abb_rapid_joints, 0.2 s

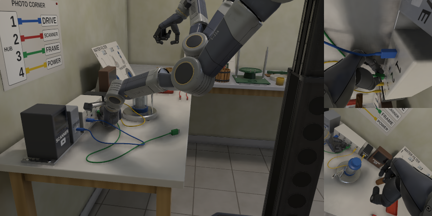R joints -34 51 68 130 -27 -115 -58, 392 -280 310, 0 0 -100, 100 0 0, 17, tips 17 24 106, 17 70 107, 6 44 74, -10 40 66, -21 39 60. L joints -8 41 -36 31 65 -32 133, 640 -83 45, 65 -75 -13, 18 -1 98, 2, tips 7 -37 123, 23 -53 126, 9 -57 127, -10 -43 56, -22 -42 50. Torso joints 667. Base. Camera 259 886 433, 12 -93 -33, -99 -13 2
T_ROB_R: MoveAbsJ [-33.8,50.9,68.0,130.2,-26.8,-115.2,-57.8], vmax, fine, tool0;
T_ROB_R: g_MoveTo 17.5;
T_ROB_R: Set_thumb [16.8,24.2,106.4];
T_ROB_R: Set_index [17.1,69.8,107.3];
T_ROB_R: Set_middle [6.0,43.6,74.5];
T_ROB_R: Set_ring [-9.9,40.3,66.4];
T_ROB_R: Set_little [-21.0,39.4,59.9];
T_ROB_L: MoveAbsJ [-7.8,41.1,-35.7,30.8,65.0,-32.4,133.5], vmax, fine, tool0;
T_ROB_L: g_MoveTo 2.5;
T_ROB_L: Set_thumb [7.2,-37.5,123.0];
T_ROB_L: Set_index [22.5,-52.8,125.5];
T_ROB_L: Set_middle [8.7,-57.1,126.9];
T_ROB_L: Set_ring [-10.2,-43.2,55.9];
T_ROB_L: Set_little [-22.3,-41.9,50.4];
Set_torso [666.5];
Set_base [0.0,0.0,0.0];

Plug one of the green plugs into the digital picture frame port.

T_ROB_R: MoveAbsJ [-33.8,50.9,68.1,129.9,-26.7,-115.0,-57.7], vmax, fine, tool0;
T_ROB_R: g_MoveTo 17.2;
T_ROB_R: Set_thumb [16.6,24.4,106.6];
T_ROB_R: Set_index [16.9,69.0,107.3];
T_ROB_R: Set_middle [6.0,43.7,73.8];
T_ROB_R: Set_ring [-9.3,40.3,66.0];
T_ROB_R: Set_little [-21.5,39.5,60.1];
T_ROB_L: MoveAbsJ [-9.4,43.6,-34.6,27.4,66.9,-31.3,131.8], vmax, fine, tool0;
T_ROB_L: g_MoveTo 0.0;
T_ROB_L: Set_thumb [19.1,-70.6,107.5];
T_ROB_L: Set_index [19.4,-35.4,117.3];
T_ROB_L: Set_middle [5.0,-36.5,116.2];
T_ROB_L: Set_ring [-10.4,-43.4,55.8];
T_ROB_L: Set_little [-22.0,-41.9,50.3];
Set_base [0.2,0.0,0.0];
